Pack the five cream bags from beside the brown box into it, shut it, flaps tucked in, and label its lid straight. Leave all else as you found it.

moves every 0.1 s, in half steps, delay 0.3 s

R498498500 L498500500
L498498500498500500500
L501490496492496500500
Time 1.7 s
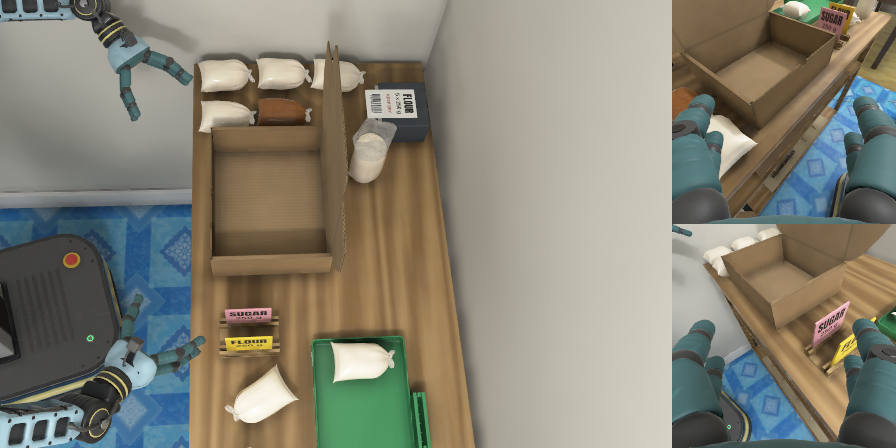C566 R448815339544544578585508448112t519434631i519566631m481566631r481434631e385726284 L432820463563544436428501431112t519566631i519434631m481434631r481566631e321796493

L507478488480488503500e499504494
L513460478463480507500e498506490
L519442469443474511500e497506486
L523426466423468514500e495510481
L527410467404462521500e494512475
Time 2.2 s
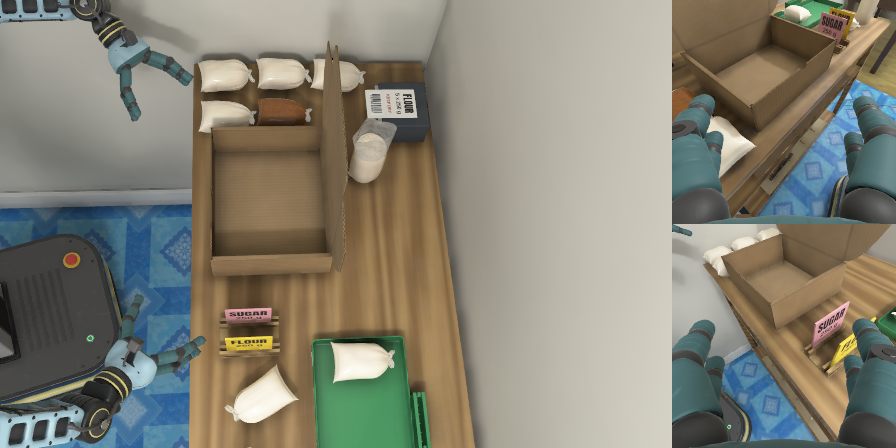C566 R448815339544544578585508448112t519434631i519566631m481566631r481434631e385726284 L433818462564541435431496428112t519566631i519434631m481434631r481566631e321797492

L528394471385460525500e491514469
L526382481364460532500e492516465
L523376494342464537500e488516460
L519380512323470544500e487518456
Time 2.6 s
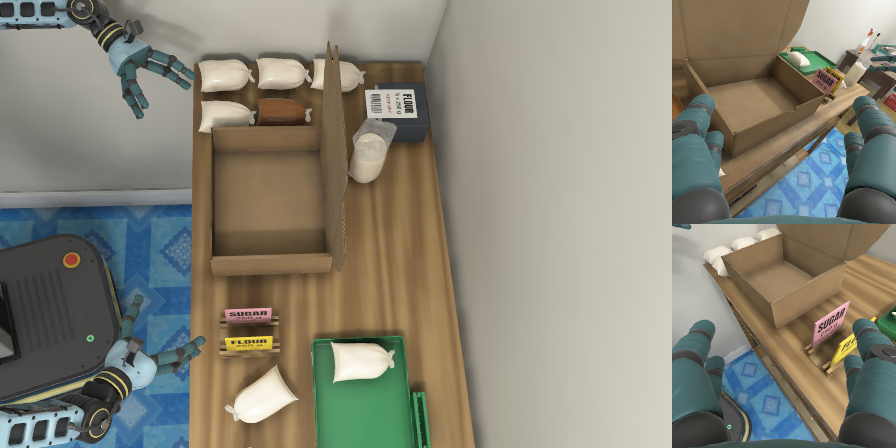C566 R448815339544544578585508448112t519434631i519566631m481566631r481434631e385726284 L438805456574519435447457427112t519566631i519434631m481434631r481566631e320798489

L516390531307476546500e488516449
L510408549291484547500e487518446
L504430561279490546500e486516440
L499460566270496542500
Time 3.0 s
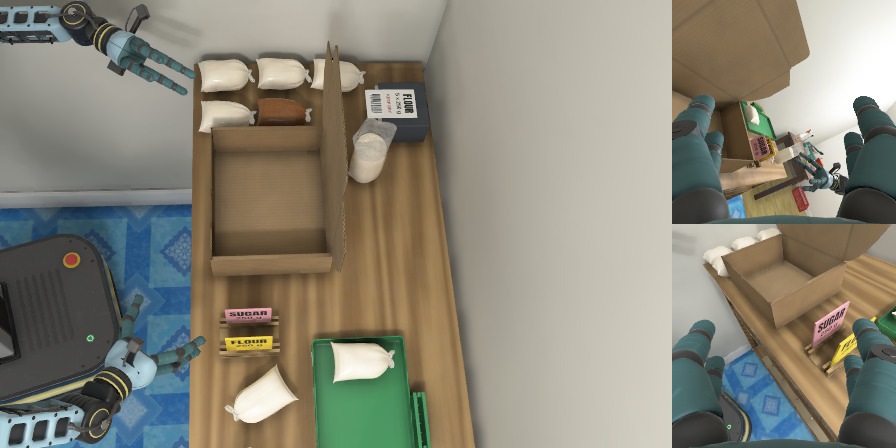C566 R448815339544544578585508448112t519434631i519566631m481566631r481434631e385726284 L443784456586484452474404485112t519566631i519434631m481434631r481566631e319801483

L493490565262500538500
L489522558259502534500e485510438
L484548547262500530500e485508446
L479568534268494526500e487504454
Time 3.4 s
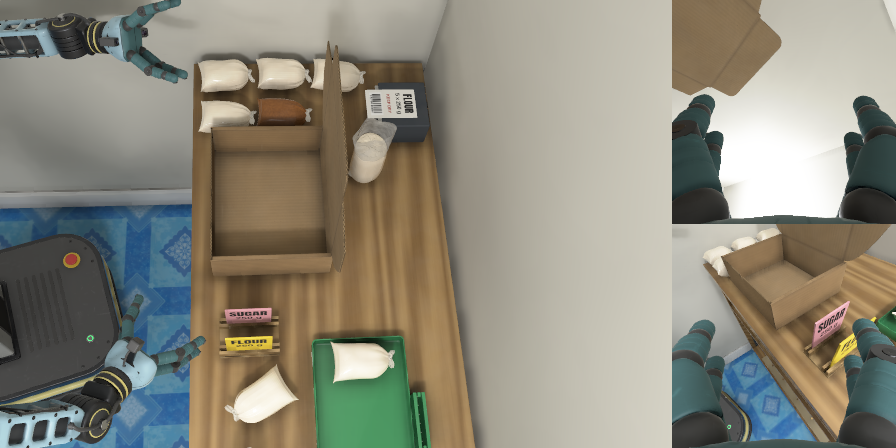C566 R448815339544544578585508448112t519434631i519566631m481566631r481434631e385726284 L444773466595471490495453588112t519566631i519434631m481434631r481566631e316803473

L474582521278488526500e487504456
L468586503290482525500e490502459
L464584486305478526500e491502463
L460578468319474526500e492500467
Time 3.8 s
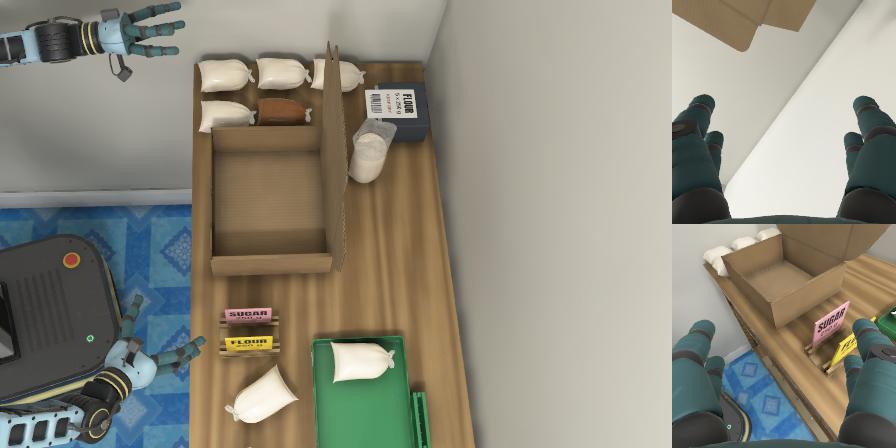C566 R448815339544544578585508448112t519434631i519566631m481566631r481434631e385726284 L442781474598495517492576565112t519566631i519434631m481434631r481566631e314804465

L457570457334472529500e493498471
L455558449351472529500e494498475
L456546445370474531500e494498477
L458534446390476530500e497500480
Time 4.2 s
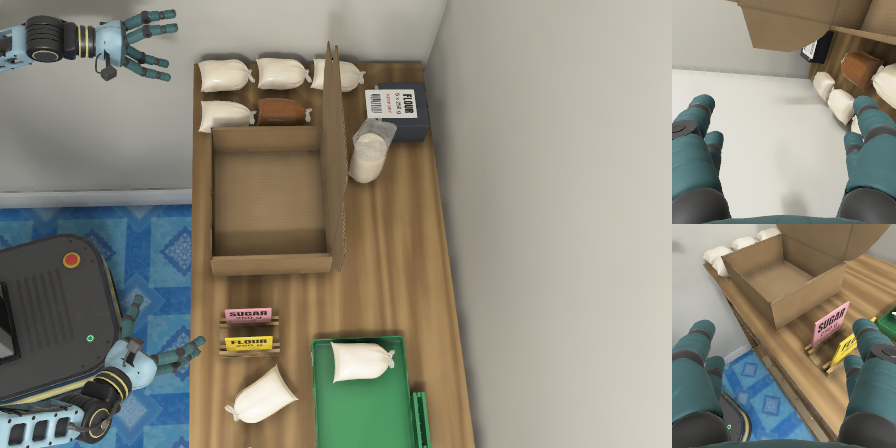C566 R448815339544544578585508448112t519434631i519566631m481566631r481434631e385726284 L436796472594530514478589460112t519566631i519434631m481434631r481566631e312804459

L464524451410480527500e498498484
L468516458427484523500e499500488
L474510469447488519500e500500492
L483506479466492512500e501500496
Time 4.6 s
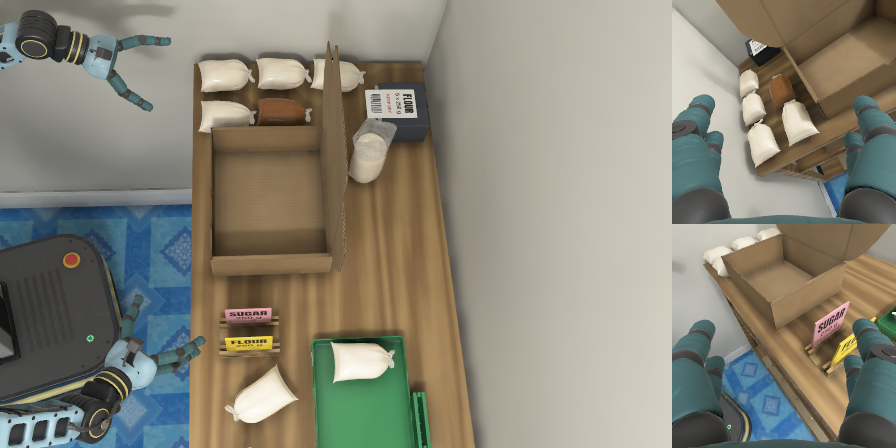C566 R448815339544544578585508448112t519434631i519566631m481566631r481434631e385726284 L429804462586551497477533408112t519566631i519434631m481434631r481566631e311804456

L489502490481496507500e501500498
hold
hold
hold
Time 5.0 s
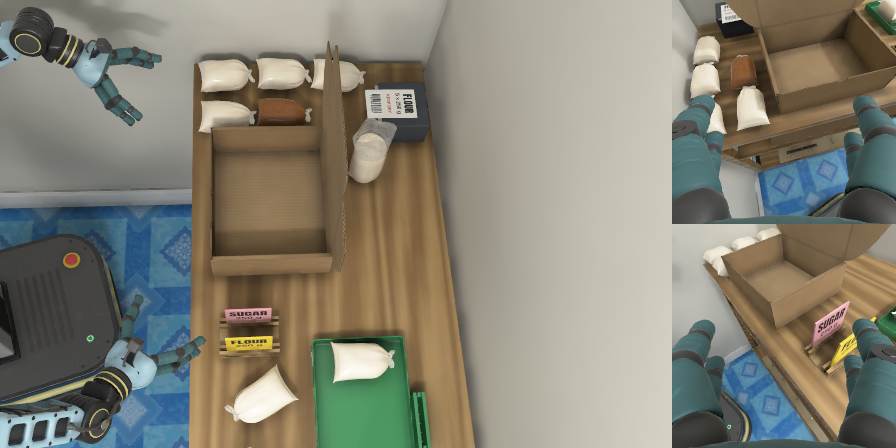C566 R448815339544544578585508448112t519434631i519566631m481566631r481434631e385726284 L426806457581557487482502402112t519566631i519434631m481434631r481566631e310804454

hold
hold
hold
L495500503
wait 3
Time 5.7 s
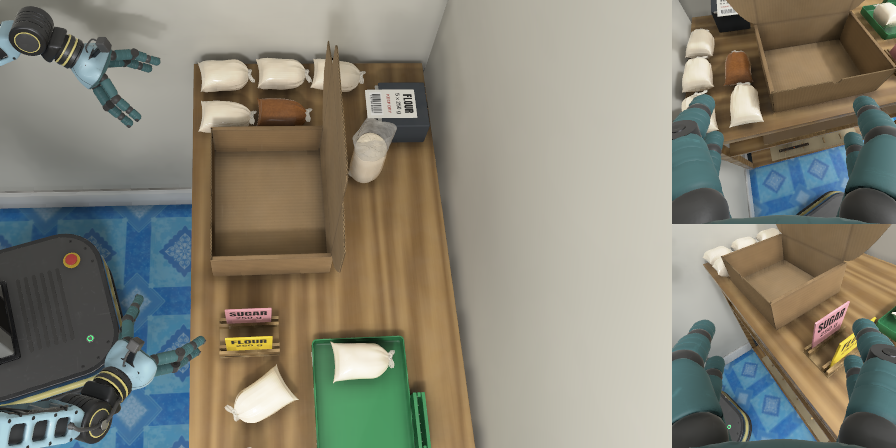C566 R448815339544544578585508448112t519434631i519566631m481566631r481434631e385726284 L425806456581557486483500402112t519566631i519434631m481434631r481566631e310804454

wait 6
R497500513494502501500t500507500i500493500m500493500r500507500
R496500528488502503500t500506501i500494502m500494502r500506502 L498498500
R495500548479504507500t500516504i500476505m500476505r500524505
R495500565471506509500t500504499i500497499m500497499r500503499
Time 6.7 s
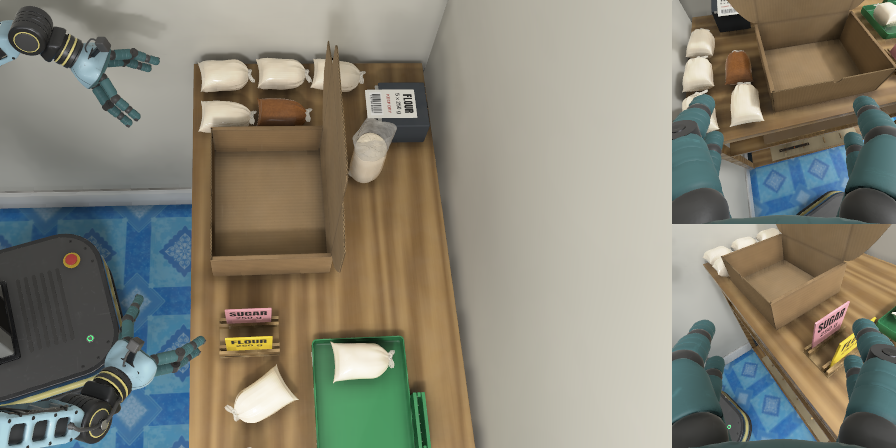C566 R448815339544544578585508448112t519434631i519566631m481566631r481434631e385725284 L425806457581557486483500402112t519566631i519434631m481434631r481566631e310804455

R494502578466508512500
R494502586462508513500i500506497m500506497r500494497
R494502588460508514500t500503500i500496500m500496500r500504500
R494502588460508514500t500518501i500473501m500473501r500527501
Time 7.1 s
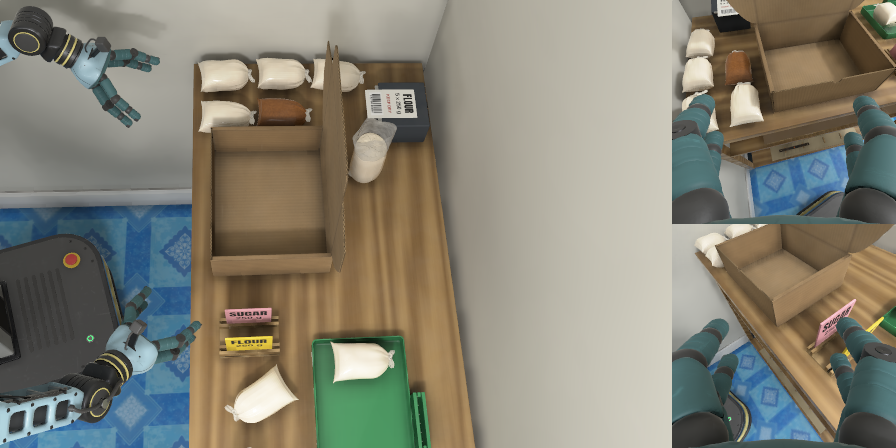C566 R448816347544555571583505445090t519446633i519552634m481552634r481448634e385724284 L425806456581557486483500402112t519566631i519434631m481434631r481566631e310804454

R493502584462508513500t500505501i500494501m500494501r500506501
R493502576466506512500t500495499i500506498m500506498r500494498
R493500559472506511500
R494500543479504507500
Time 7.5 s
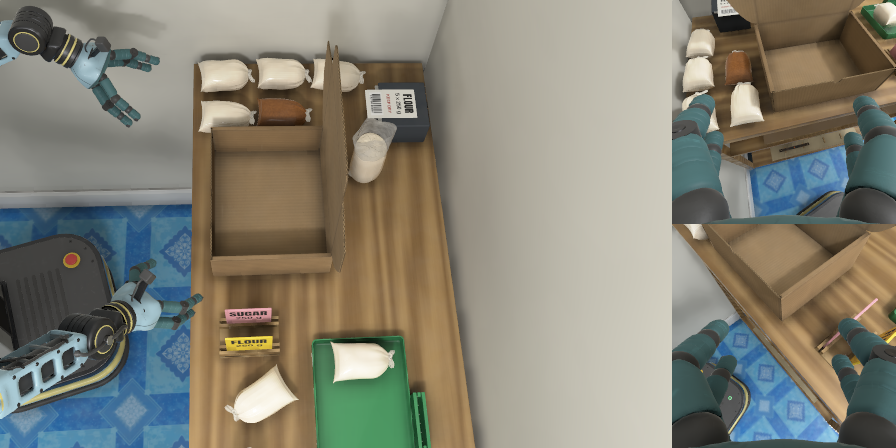C566 R448817361542572555580498441074t519454632i519544633m481544633r481456633e389729285 L425806456581557486483500402112t519566631i519434631m481434631r481566631e310804454

R496498526
hold
R497498505498500500500
hold
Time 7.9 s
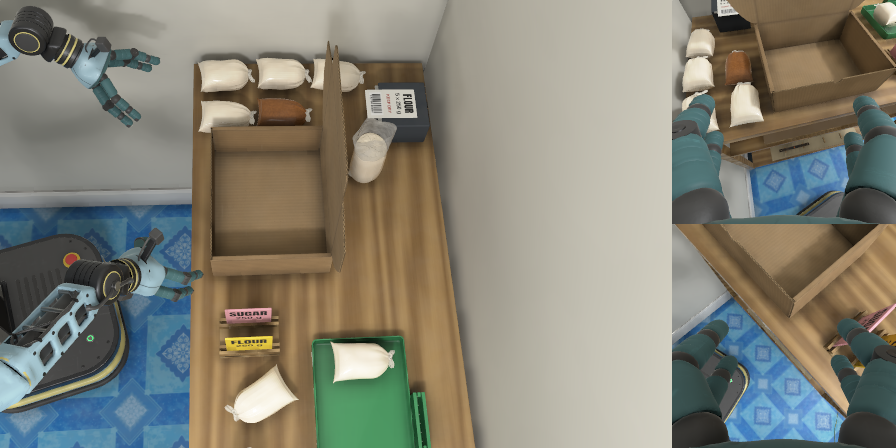C566 R447817370539582542579494439093t519445631i519554631m481554631r481446631e393740287 L425806456581557486483500402112t519566631i519434631m481434631r481566631e310804454

hold
hold
hold
hold
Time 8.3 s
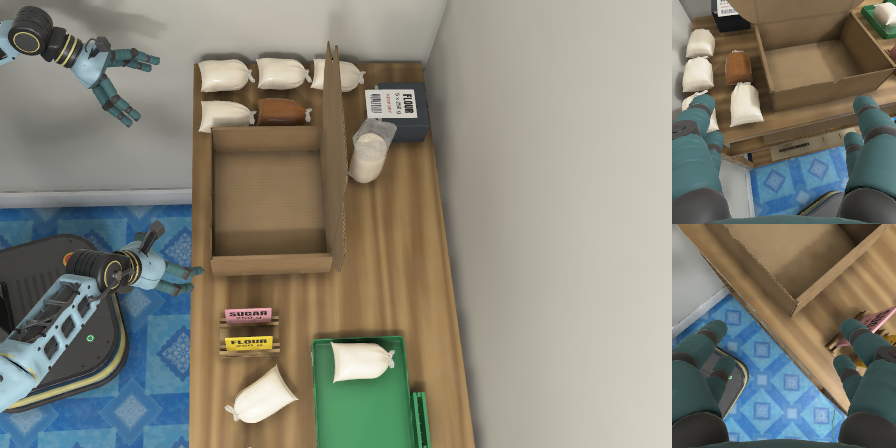C566 R447817371539583541579493439094t519445631i519555631m481555631r481445631e393741287 L425806456581557486483500402112t519566631i519434631m481434631r481566631e310804454

R494498501
hold
hold
hold
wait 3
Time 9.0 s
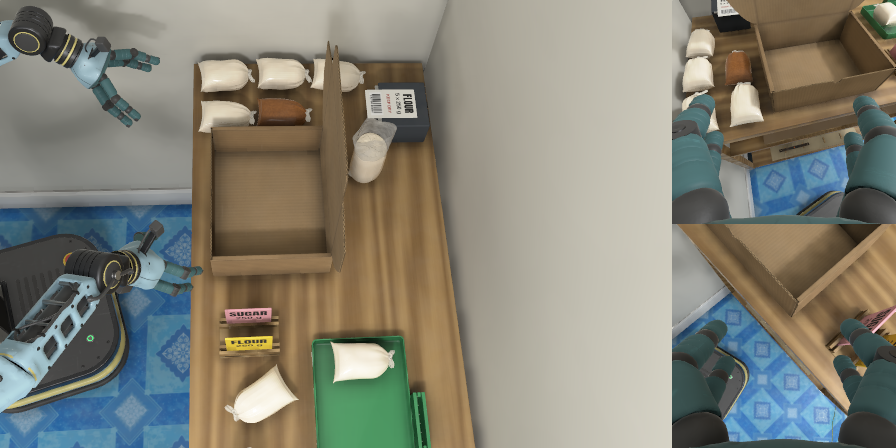C566 R446817371539583541579493439094t519445631i519555631m481555631r481445631e393740287 L425806456581557486483500402112t519566631i519434631m481434631r481566631e310804454

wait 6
B501499499
B507495492
B518487481
B530479469
B540472459
B546467452
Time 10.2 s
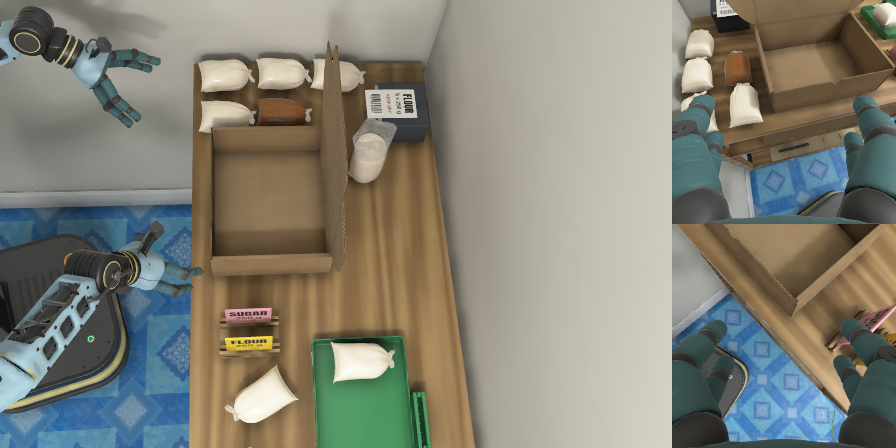C566 R447817369540583540578492438094t519445631i519555631m481555631r481445631e394741284 L427806455581556484481500402112t519566631i519434631m481434631r481566631e316804454

B548464449
B547465449
B543468454
B535474462
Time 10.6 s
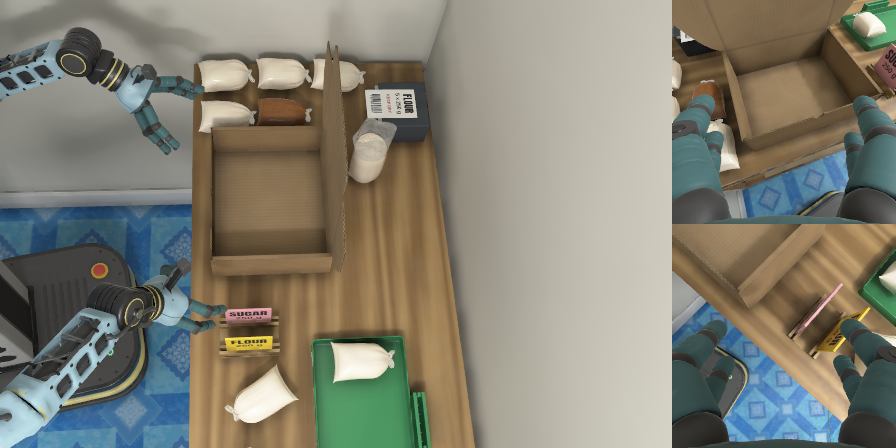C566 R465817348544583535569493428094t519445631i519555631m481555631r481445631e400741269 L456806435578557474469500405112t519566631i519434631m481434631r481566631e346804448

B525481472
B514490485
hold
hold
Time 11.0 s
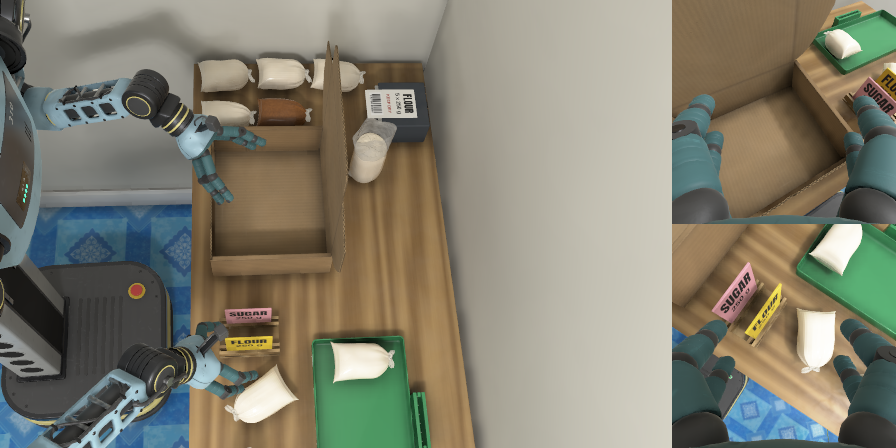C566 R478818323548583529559493420094t519445631i519555631m481555631r481445631e403740255 L480806410574557464457500410112t519566631i519434631m481434631r481566631e369804440

hold
hold
hold
hold
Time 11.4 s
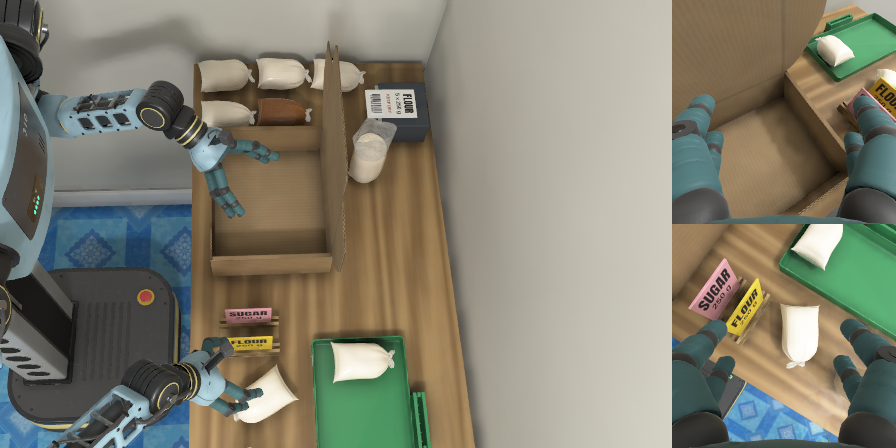C566 R478817321549583528558493419094t519445631i519555631m481555631r481445631e403740255 L481806409574557463455500411112t519566631i519434631m481434631r481566631e371804439

hold
hold
hold
hold
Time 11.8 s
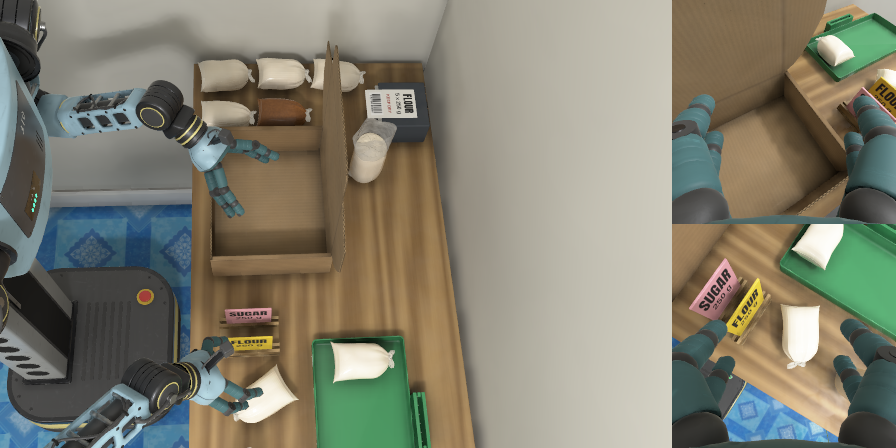C566 R479818320549583528558493419094t519445631i519555631m481555631r481445631e403741255 L482806408573557463455500411112t519566631i519434631m481434631r481566631e372804439

hold
hold
hold
hold
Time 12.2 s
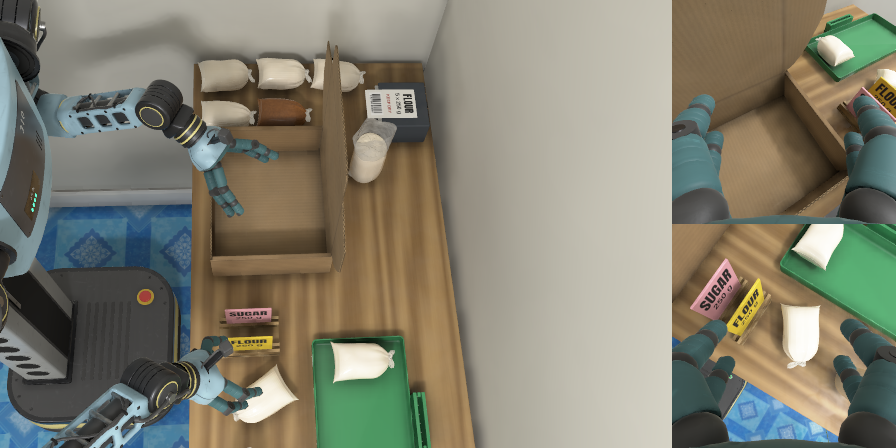C566 R478817320549583528558493419094t519445631i519555631m481555631r481445631e403741255 L482806408574557463455500411112t519566631i519434631m481434631r481566631e372804439

hold
hold
hold
hold
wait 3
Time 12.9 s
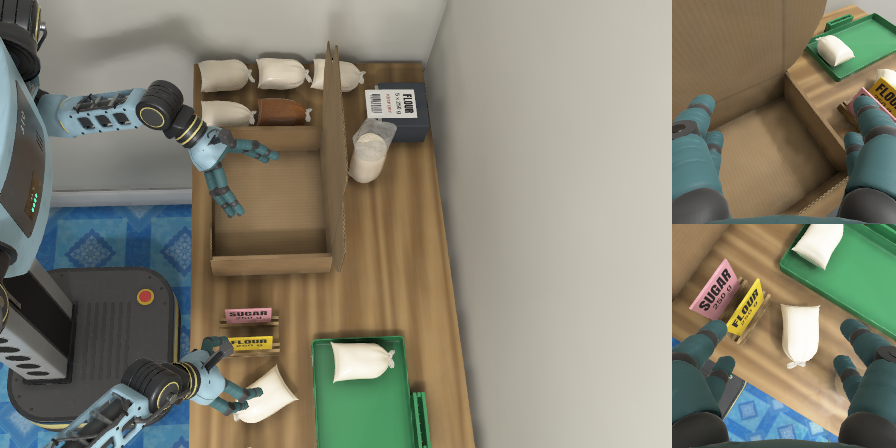C566 R478817320549583528558493419094t519445631i519555631m481555631r481445631e403741255 L482806408574557463455500411112t519566631i519434631m481434631r481566631e372804439

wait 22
R498502500 L497502521500498500500t500493500i500507500m500507500r500493500
R498504499 L494506543500496500500t500492501i500506502m500506502r500494502
R500508498502500500500 L491512574502492501500t500485504i500524505m500524505r500476505
R501512496 L491518599502488501500t500496499i500504499m500504499r500496499
R501516494 L489520618503486503500i500499498m500499498r500501498
R501518494501500498500 L489522628503484503500t500502498i500494497m500494497r500505497
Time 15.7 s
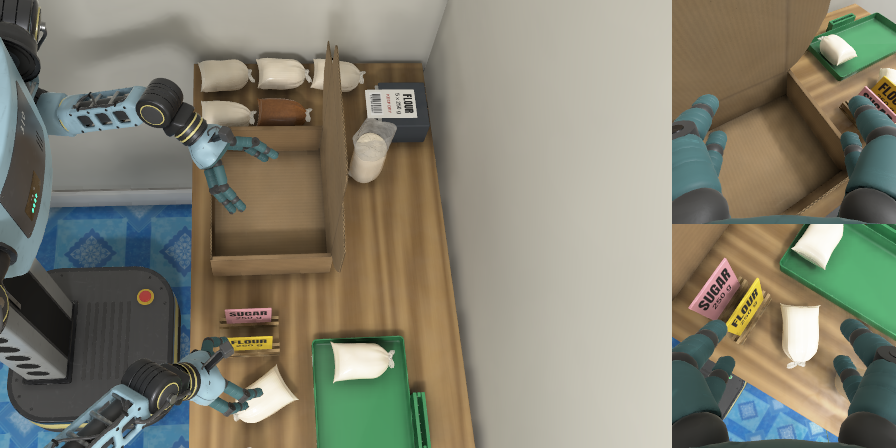C566 R478818320549583528558493419094t519445631i519555631m481555631r481445631e403741255 L482807412574557464456500410104t519559632i519439632m481439632r481561632e370803441

R501518494503500497500 L488522632505482503500t500499500i500500499m500500499r500500499
R501518494 L489524634505482503500t500484502i500524502m500524502r500476502
R500518492 L492524633505482503500t500499499i500502499m500502499r500499499
R500518492502500500500 L498526632505482503500t500493500i500511501m500511501r500489501
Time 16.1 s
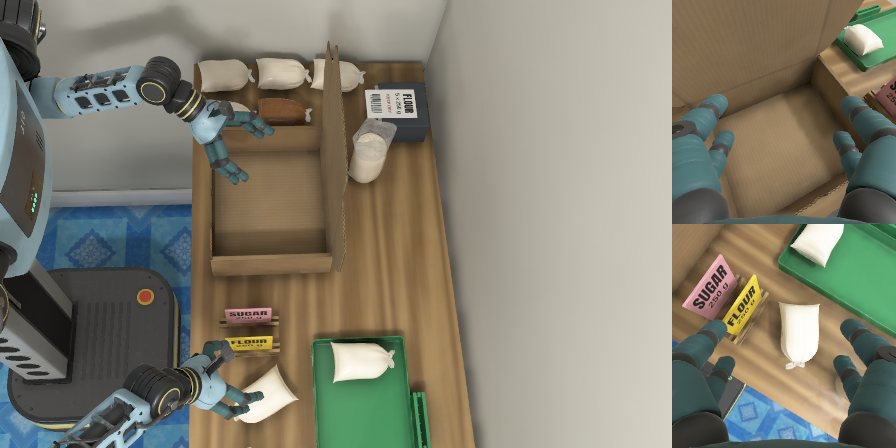C566 R479821319549582529558494419094t519445631i519555631m481555631r481445631e403741255 L480810431575559471463500407097t519556631i519443632m481443632r481556632e366802449

R502520491504500499500 L506528630505482503500t500508499i500490498m500490498r500510498
R502522491 L514530630505482503500
R502522491504500499500 L524530628505482503500
R502522489 L534530626505482503500
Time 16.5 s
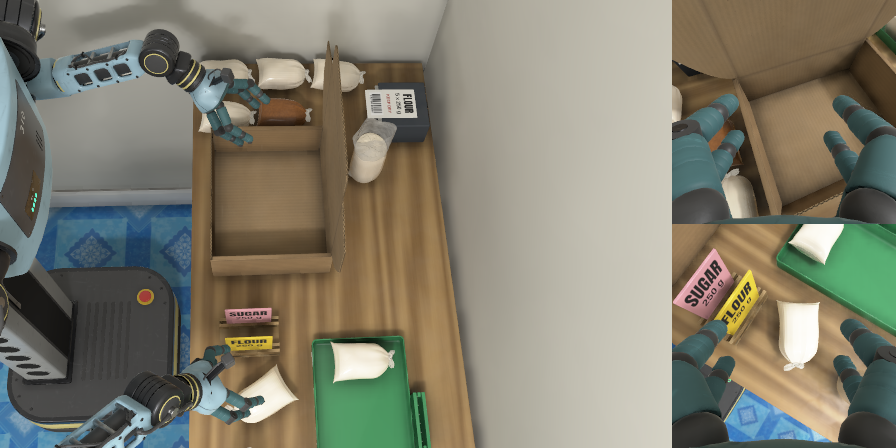C566 R479824317550581530558495419094t519445631i519555631m481555631r481445631e403742255 L480814453577561479473502404079t519548632i519454633m481454633r481546633e364800455

R502522489503500497500 L542532624505480503500
R502524489503500497500 L545536621505480503500
R504526489503502497500 L551542613505480505500
R503528487504502499500 L557546604505480505500
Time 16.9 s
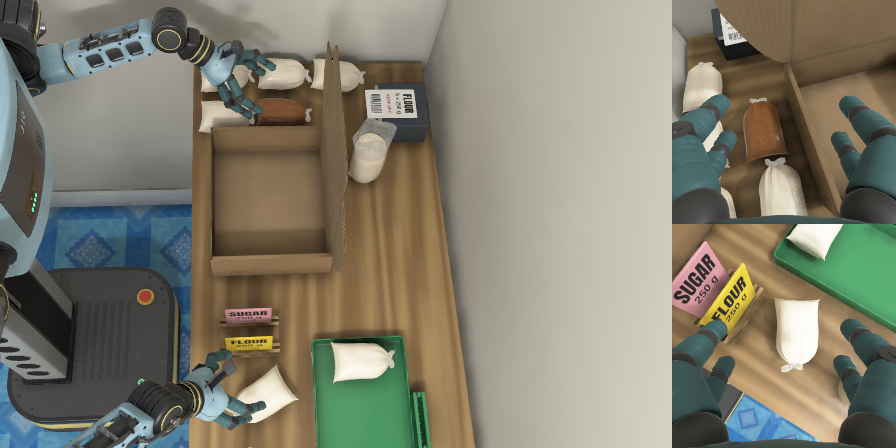C566 R480828316550580532558496419094t519445631i519555631m481555631r481445631e404744255 L484820474577563488482504402093t519555632i519446631m481446631r481554631e371800462

R503530487506500499500 L564552588505480505500
R503532485 L567556573505480503500
R505532485505500497500 L571560555505480503500
R503530485 L569562541505482503500
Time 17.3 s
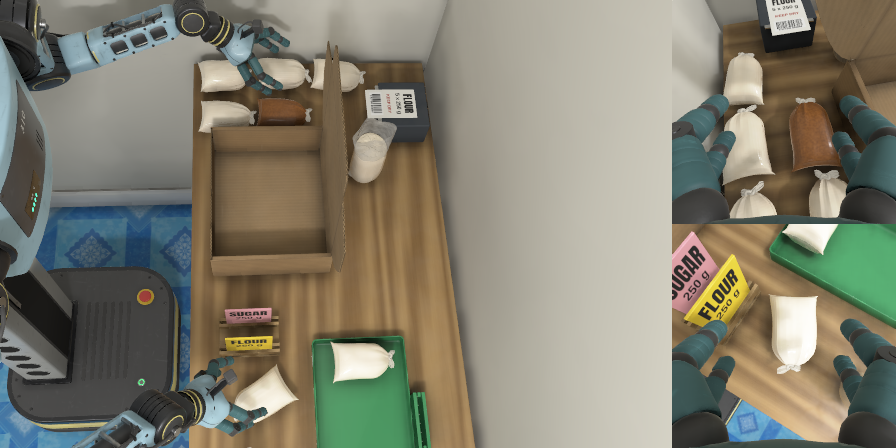C566 R481832314551579534558498418094t519445631i519555631m481555631r481445631e404746255 L493827493576565498492505400093t519555631i519446631m481446631r481554631e382800467

R503526487503500497500 L560554529505484503500
R502520489 L545542518505488503500
R501512494502500500500 L527524508
hold
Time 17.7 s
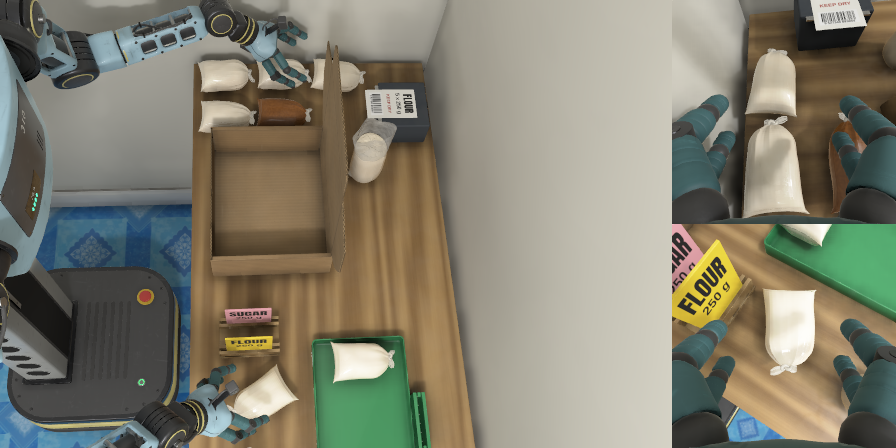C566 R482838312552577536558499418094t519445631i519555631m481555631r481445631e404749256 L505837503575566507503507400093t519555631i519446631m481446631r481554631e396799467

hold
L500500500
hold
hold
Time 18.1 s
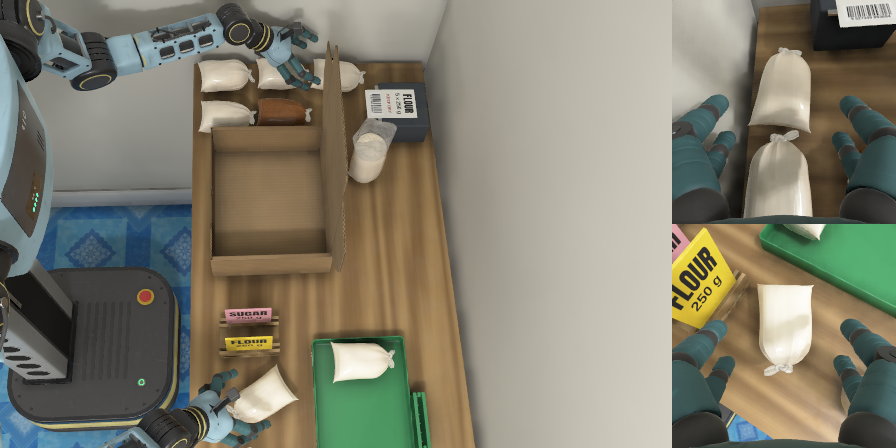C566 R482840310552577537558500418094t519445631i519555631m481555631r481445631e404750256 L510841505574567511507509401093t519555631i519446631m481446631r481554631e400798466

hold
hold
hold
hold
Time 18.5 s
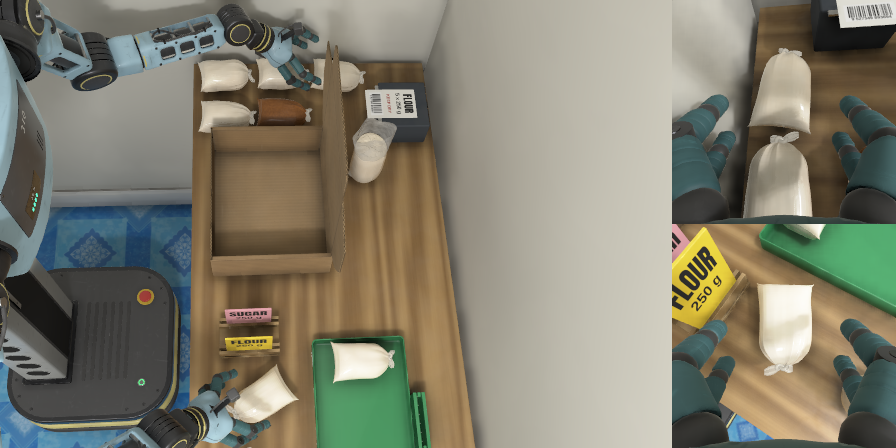C566 R482840310552577537558500418094t519445631i519555631m481555631r481445631e404750256 L510841505574567511507509401093t519555631i519446631m481446631r481554631e400798466

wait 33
R506510507
R513522513
R523534519
R530542522500502500500
R534548523
R534548523t500507500i500493500m500493500r500507500
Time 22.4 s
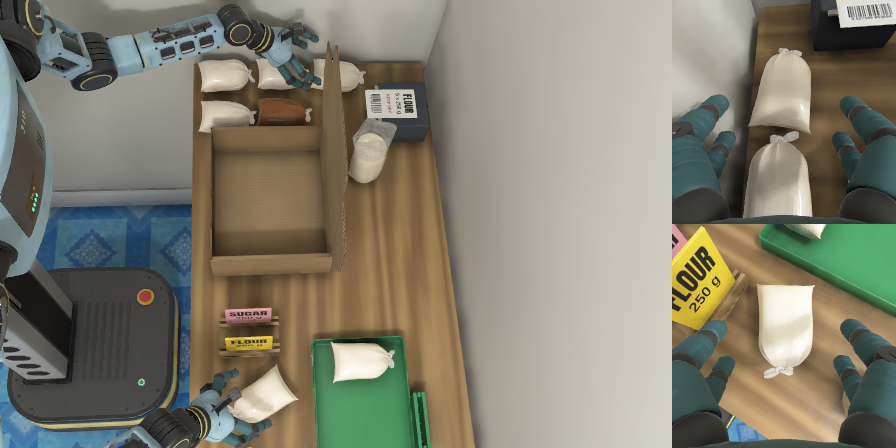C566 R484842312552577537558500418094t519445631i519555631m481555631r481445631e405754257 L510841505574567511507509401093t519555631i519446631m481446631r481554631e400798466

R529542520t500502501i500497501m500497501r500503501
R523534517t500506501i500491501m500491501r500509501
R517526512t500505500i500495500m500495500r500505500
R512520509t500508500
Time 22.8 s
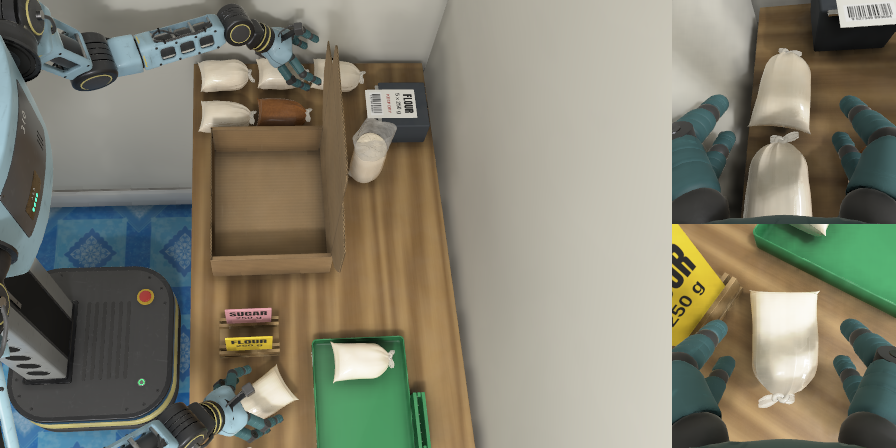C566 R490850315552577537557500418089t519448631i519553631m481553631r481447631e409764261 L510841505574567511507509401093t519555631i519446631m481446631r481554631e400798466

R508512506t500503499i500497499m500497499r500503499
Rt500504500i500496500m500496500r500504500
Rt500504500i500493500m500493500r500507500
Rt500505500i500495500m500495500r500505500
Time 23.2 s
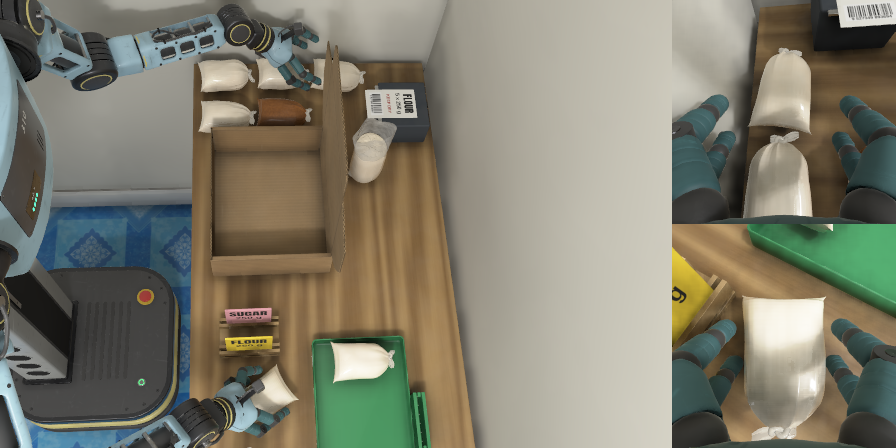C566 R493855317552577537557500418076t519454631i519547631m481547631r481453631e411768264 L510841505574567511507509401093t519555631i519446631m481446631r481554631e400798466

Rt500503500i500498500m500498500r500502500
Rt500505500i500493500m500493500r500507500
Rt500509499i500486499m500486499r500514499
R498496500t500513499i500481498m500481498r500519498
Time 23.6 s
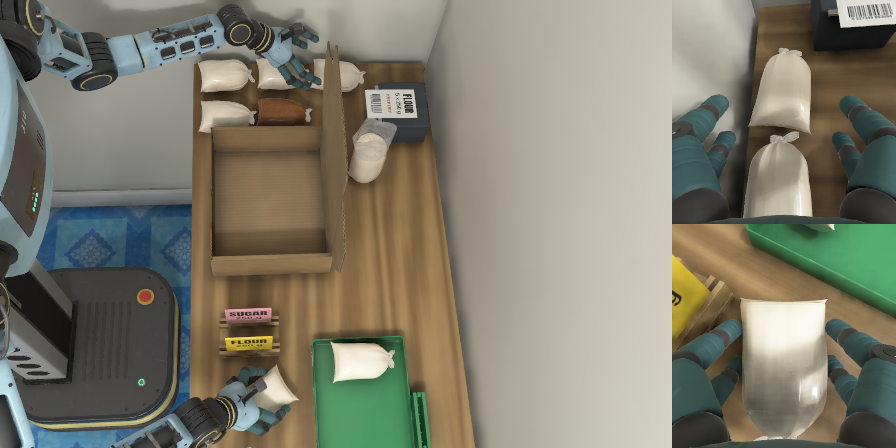C566 R493855318552577537557500418068t519458631i519542631m481542631r481458631e411768264 L510841505574567511507509401093t519555631i519446631m481446631r481554631e400798466

R498480500t500513499i500481498m500481498r500519498
R496460499t500513498i500481497m500482497r500519497
R494430499t500513498i500481497m500482497r500518497
R490406500t500513498i500481497m500482497r500518497
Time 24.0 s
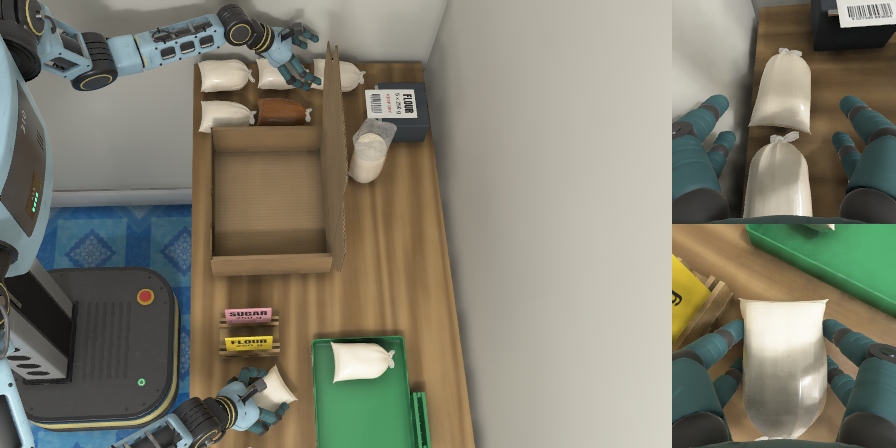C566 R493854318552577537557500418057t518463631i519537631m481536631r481464631e411768264 L510841505574567511507509401093t519555631i519446631m481446631r481554631e400798466

R487392505500502498500m500482497
R488388511500506498500t500513498i500481496m500482496r500517496
R490388519498510499500i500482497m500483497r500516497
R491394525498514499500t500511498i500484497m500485497r500514497
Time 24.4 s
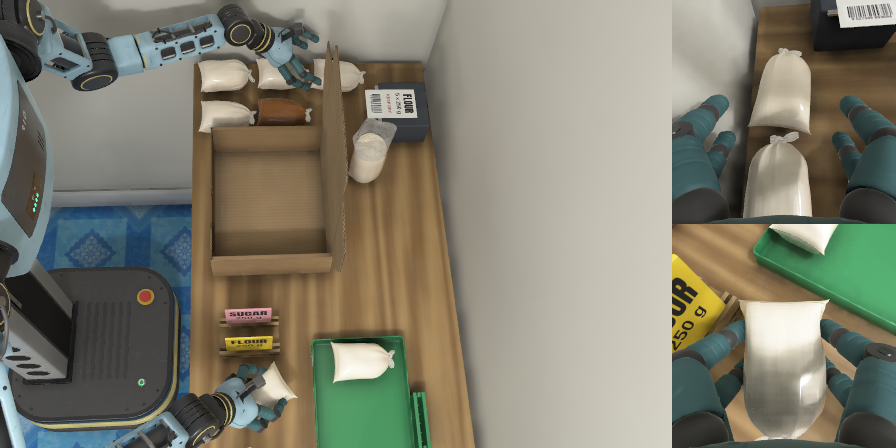C566 R492841318553577536557500418052t518466631i519534631m481534631r481467631e409760260 L510841505574567511507509401093t519555631i519446631m481446631r481554631e400798466

R493412524498514499500t501509499i500487498m500487498r500511498
R495434522498512499500t501507500i500489499m500490499r500509499
R495460515t500506500i500491499m500492499r500507499
Ri500491499m500492499
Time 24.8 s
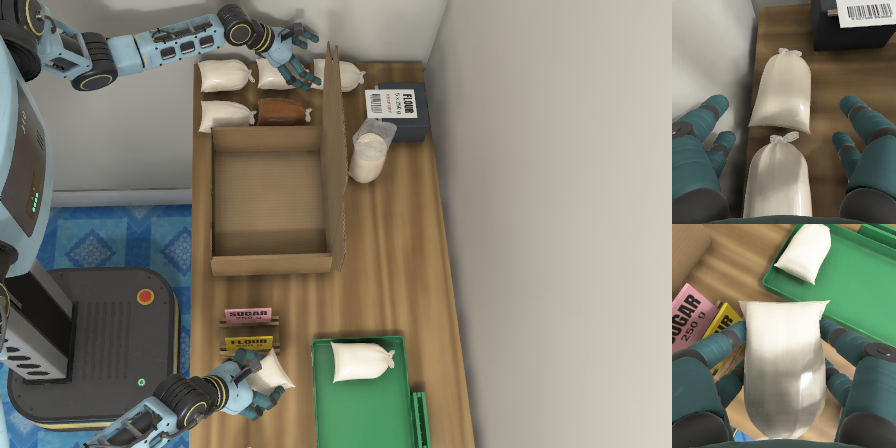C566 R491824321556577531551498414051t518467631i519533631m481533631r481468631e407752257 L510841505574567511507509401093t519555631i519446631m481446631r481554631e400798466

R497492503500502500500i500489499m500490499r500509499
Rt500510499i500486498m500487498r500513498
Rt501511498i500484497m500485497r500514497
R498498500
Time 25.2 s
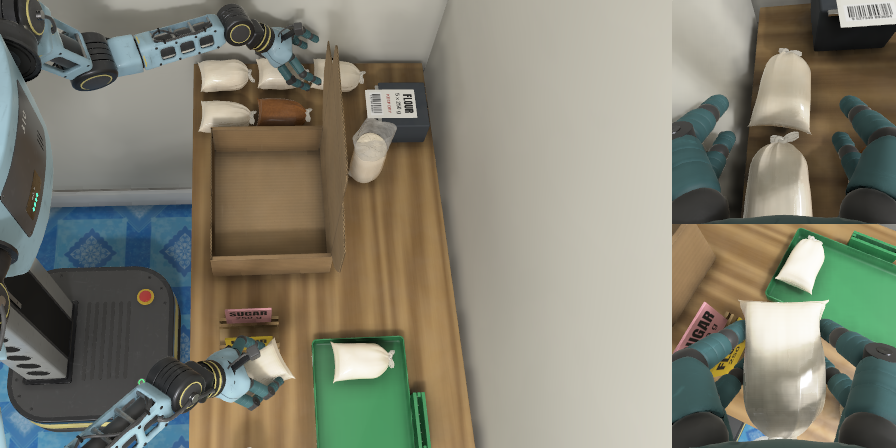C566 R491819323557577529548497412053t518465631i519534631m481534631r481467631e407751257 L510841505574567511507509401093t519555631i519446631m481446631r481554631e400798466

Ri500486498m500486498r500512498
Rt500507499i500488498m500489498r500510499
Rt500506500i500491499m500492499r500507500
Rt500505499i500492499m500493499r500506499
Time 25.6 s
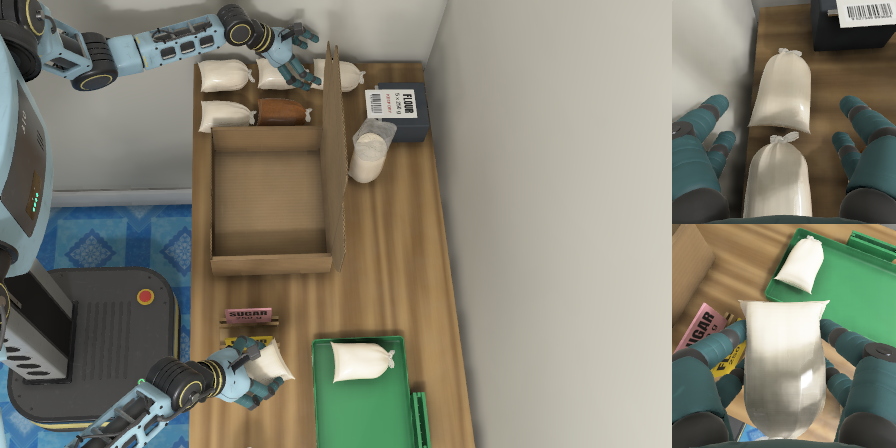C566 R491819322557577529548497412051t519467631i519534631m481533631r481468631e407751257 L510841505574567511507509401093t519555631i519446631m481446631r481554631e400798466

Rt500506499m500492499r500507499
Rt500509499i500488498m500488498r500511498
Rt500512498i500483497m500484497r500516497
Rt500513498i500482497m500483497r500517497
Rt500511498i500483497m500484497r500515497
Rt500509499i500487498m500488498r500511498
Rt501507499i500490498m500491498r500508498
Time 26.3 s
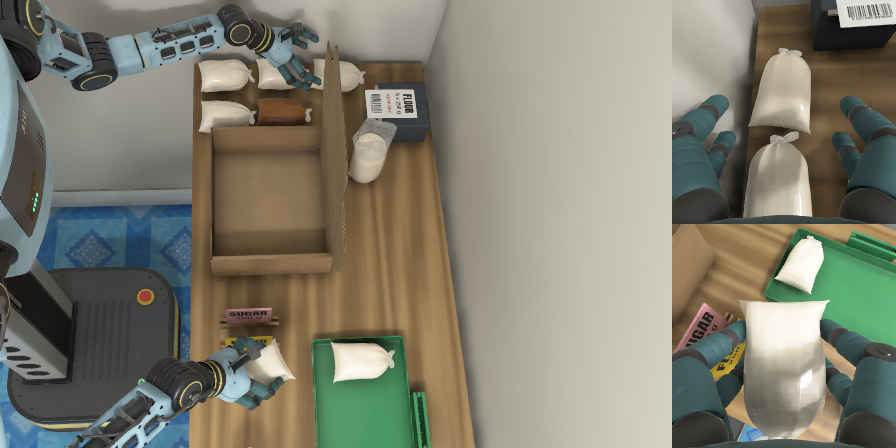C566 R491819322557577529548497412051t518466631i519534631m481533631r481468631e407752257 L510841505574567511507509401093t519555631i519446631m481446631r481554631e400798466

Rt501505500i500492499m500493499r500506499
Ri500493499m500494499r500505499
Ri500491499m500492499r500507499
Rt500509498i500487498m500488498r500511498
Rt500512498i500483497m500484497r500515497
Ri500482497m500483497r500516497
Rt500510499i500484498m500485498r500514498
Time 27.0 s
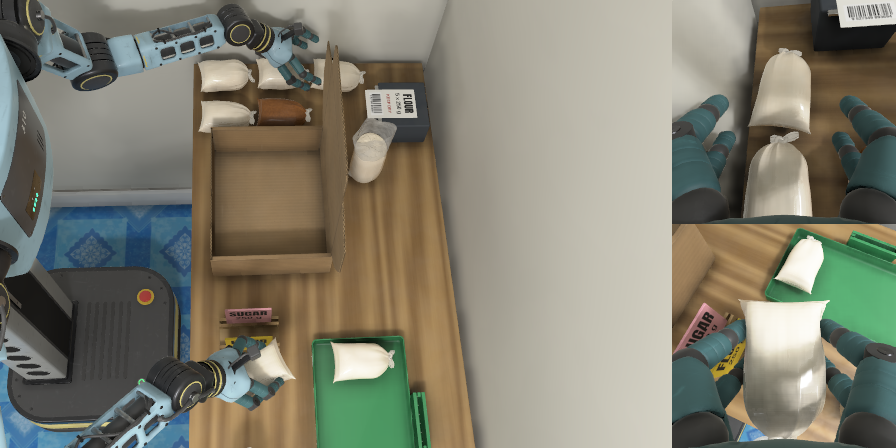C566 R491819322557577529548497412053t519466631i519535631m481534631r481467631e407752257 L510841505574567511507509401093t519555631i519446631m481446631r481554631e400798466

Rt500508499i500488498m500489498r500510499
Rt500506499i500491499m500492499r500507499
Rt500506499i500492499m500493499r500507499
Rt500505499i500493499m500494499r500505499
Rt500506499i500491499m500492499r500507499
Rt500509499i500487498m500488498r500511498
Rt501511498i500484497m500484497r500515497
Rt501513498i500482497m500482497r500517497
Rt500511498i500484497m500485497r500514497
Rt500508499i500487498m500488498r500511498
Rt500506500i500490499m500491499r500508499
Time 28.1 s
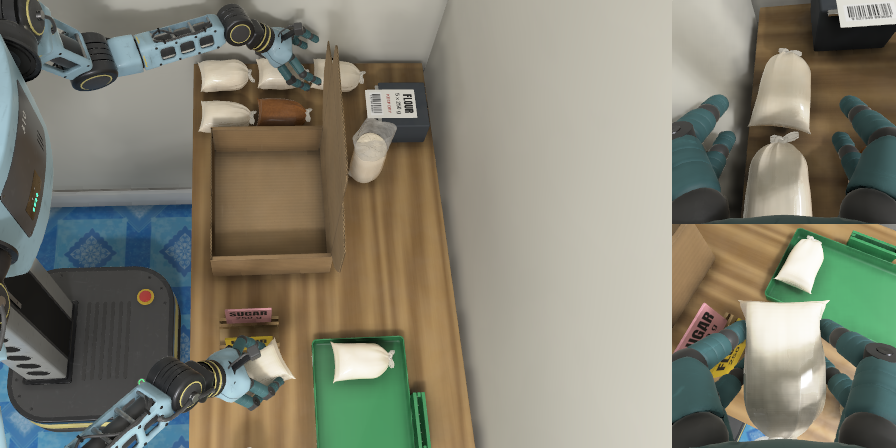C566 R491819322557577529548497412051t518466631i519534631m481533631r481468631e407752257 L510841505574567511507509401093t519555631i519446631m481446631r481554631e400798466

Rt500505500i500493499m500494499r500505499
Rt500505499i500494499m500495499
Ri500492499m500493499r500507499
Rt500509499i500486498m500487498r500512498
Rt500513498i500481497m500482497r500517497
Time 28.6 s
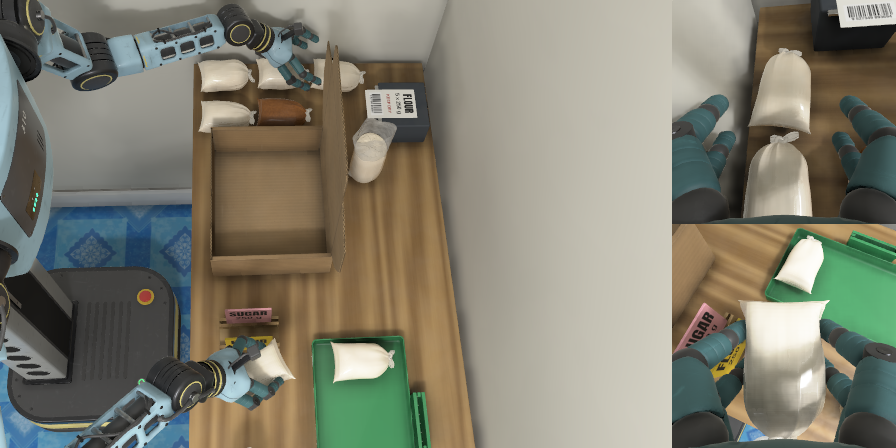C566 R491819322557577529548497412053t518465631i519535631m481534631r481467631e407752257 L510841505574567511507509401093t519555631i519446631m481446631r481554631e400798466

Rm500482496
Rt501510498i500484497m500485497r500514497
Rt501508499i500489498m500489498r500509498
Rt500506500i500491499m500492499r500507499
Rt500505499i500493499m500494499r500505499
Rt500504499i500494499m500495499r500505499
Rt500506499i500492499m500493499r500507499
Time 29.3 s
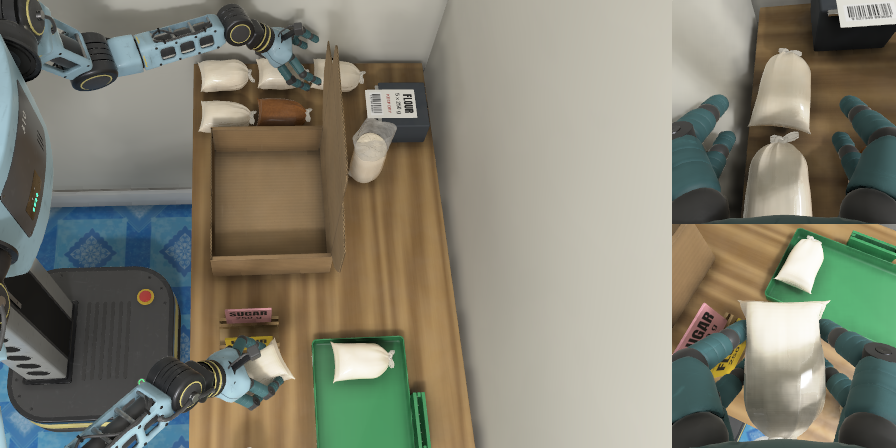C566 R491819322557577529548497412051t518466631i519534631m481533631r481468631e407752257 L510841505574567511507509401093t519555631i519446631m481446631r481554631e400798466

Rt500509499i500487498m500488498r500511498
Rt500512498i500482497m500483497r500516497
Rt500513498i500481497m500482497r500517497
Rt501511498i500484497m500485497r500514497
Rt501508499i500488498m500489498r500510498
Rt500506500i500491499m500492499r500507500
Rt500505500i500493499m500494499r500505500
Rt500505499i500494499m500495499r500505499
Ri500492499m500493499r500507499
Rt500509499i500488498m500489498r500511498
